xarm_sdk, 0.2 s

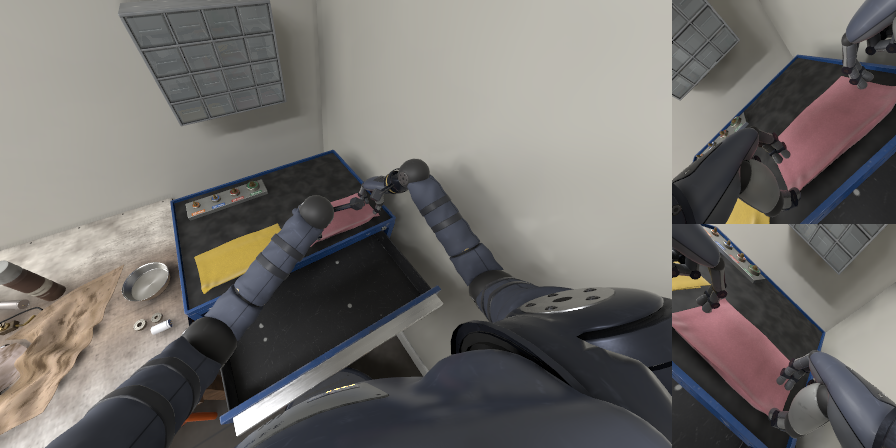R 563 -306 1019, 0 0 -100, 95 30 0, 33, tips 15 23 125, 24 71 126, 6 71 125, -10 40 66, -22 39 60. L 534 -111 1019, 0 0 -100, -100 2 0, 42, tips 15 -18 125, 23 -75 125, 6 -76 125, -10 -40 66, -21 -39 59. Base. Head -20 52. Camera 120 -26 1576, 58 -21 -79, -34 -94 0
right.set_servo_cartesian([563.0, -306.4, 1019.0, 179.9, -0.2, 107.3])
right.set_gripper_position(294)
right.move_thumb(15.2, 22.7, 124.6)
right.move_index(23.6, 70.7, 125.6)
right.move_middle(5.9, 71.0, 125.3)
right.move_ring(-9.8, 40.3, 65.7)
right.move_little(-21.6, 39.1, 59.5)
left.set_servo_cartesian([533.6, -110.7, 1019.4, -179.9, 0.1, -90.9])
left.set_gripper_position(374)
left.move_thumb(14.9, -18.2, 124.5)
left.move_index(23.5, -75.2, 125.2)
left.move_middle(6.5, -75.6, 125.1)
left.move_ring(-10.0, -39.8, 65.6)
left.move_little(-21.3, -38.7, 59.2)
base.move(0.0, 0.0, 0.0)
head.move(-20.0, 51.9)

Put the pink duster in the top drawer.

right.set_servo_cartesian([562.6, -306.9, 1016.3, 179.9, -0.2, 107.3])
right.set_gripper_position(297)
right.move_thumb(15.2, 22.8, 124.6)
right.move_middle(5.9, 71.1, 125.4)
right.move_ring(-9.9, 40.2, 65.4)
right.move_little(-21.4, 39.1, 59.5)
left.set_servo_cartesian([534.2, -110.8, 1017.1, -179.8, 0.1, -90.8])
left.set_gripper_position(312)
left.move_thumb(14.9, -22.7, 124.0)
left.move_index(23.5, -72.2, 125.2)
left.move_middle(6.5, -72.6, 125.1)
left.move_ring(-10.0, -39.9, 65.8)
left.move_little(-21.2, -39.3, 58.5)
base.move(-0.1, 0.0, 0.0)
